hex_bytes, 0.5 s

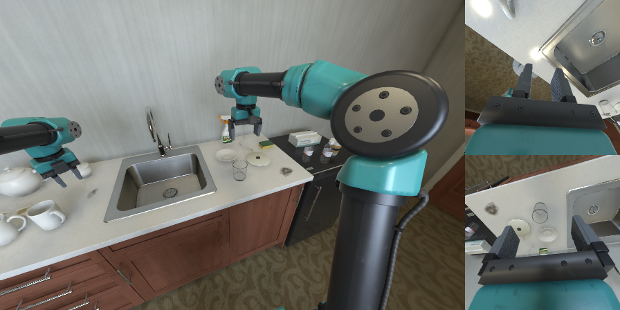R 47 276 563, 0 100 0, -94 0 -33, 94. L -583 388 429, -3 100 6, 56 -3 83, 36. Camera 1521, 0 55 83, 100 0 0

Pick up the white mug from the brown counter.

800801800800800800000BD6526AFD82A8575519EE
